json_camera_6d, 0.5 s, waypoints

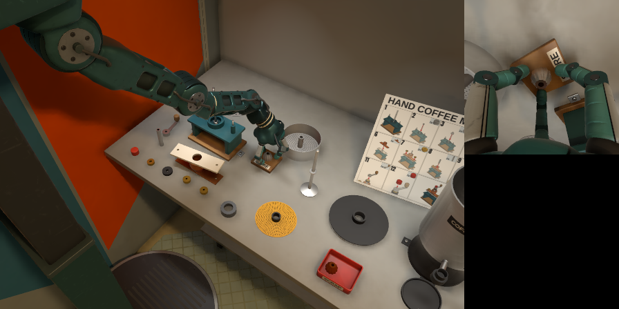R 121 2 1319, 2 66 75, -99 -8 10, 45, tips 0 -30 152, 27 16 152, -27 16 152. Base. Camera 1774, -2 -66 -75
{"arm": {"position": [0.121, 0.002, 1.319], "rotation": [-0.125, 0.746, -0.654, -0.992, -0.080, 0.099], "gripper": 0.045, "thumb": [0.000, -0.030, 0.152], "index": [0.027, 0.016, 0.152], "middle": [-0.027, 0.016, 0.152]}, "base": [0.000, 0.000, 0.000]}

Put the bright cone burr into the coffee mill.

{"arm": {"position": [0.121, 0.003, 1.319], "rotation": [-0.127, 0.746, -0.654, -0.992, -0.081, 0.100], "gripper": 0.033, "thumb": [0.000, -0.022, 0.152], "index": [0.022, 0.013, 0.152], "middle": [-0.023, 0.013, 0.152]}, "base": [0.000, 0.000, -0.001]}
